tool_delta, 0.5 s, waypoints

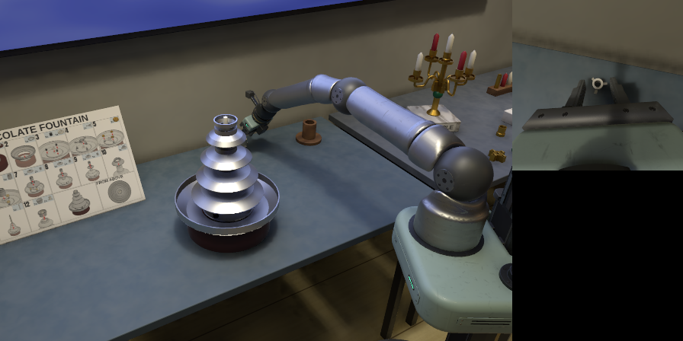R -32 827 1519, -43 81 41, 69 0 73, 46. Base. Camera 874, 0 54 84, 100 -1 0

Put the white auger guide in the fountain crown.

R494500509500500500500 B500500500
